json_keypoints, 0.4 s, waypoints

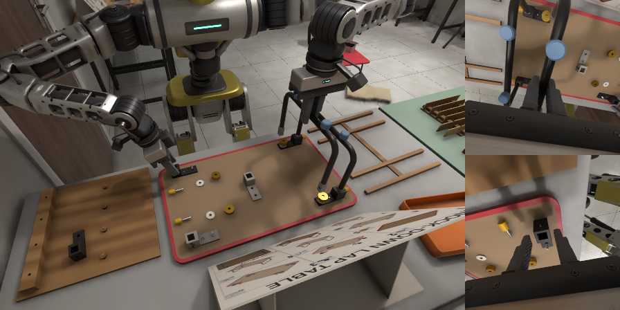R 305 -167 55, -1 29 -96, -100 -6 0, 38. L 396 175 217, 0 0 -100, 6 -100 0, 13. Base. Camera 813 -124 591, -67 17 -72, 27 96 -2
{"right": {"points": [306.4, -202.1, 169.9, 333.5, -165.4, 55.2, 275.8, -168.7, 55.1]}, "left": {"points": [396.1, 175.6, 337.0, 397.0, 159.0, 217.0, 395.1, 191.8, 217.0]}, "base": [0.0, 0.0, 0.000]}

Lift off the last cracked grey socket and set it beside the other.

{"right": {"points": [355.0, -197.6, 184.8, 371.4, -155.0, 70.1, 316.6, -173.8, 69.9]}, "left": {"points": [396.1, 175.6, 337.4, 396.6, 165.4, 217.4, 395.5, 185.3, 217.4]}}
